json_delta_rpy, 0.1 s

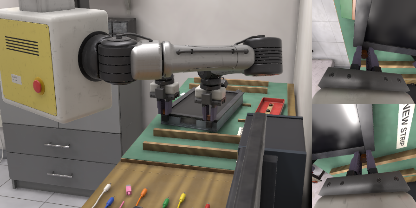R 486 -201 75, 0 0 -100, 29 -96 0, 16. L 436 -38 76, 0 0 -100, 29 -96 0, 16. Base. Camera -688 -1013 586, 70 64 -31, 67 -74 -2

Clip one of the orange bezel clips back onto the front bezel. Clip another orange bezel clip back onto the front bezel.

{"right": {"position": {"x": -0.6, "y": -0.5, "z": -1.3}, "grip": 0.08}, "left": {"position": {"x": 0.0, "y": -0.1, "z": -0.9}, "grip": 0.08}}
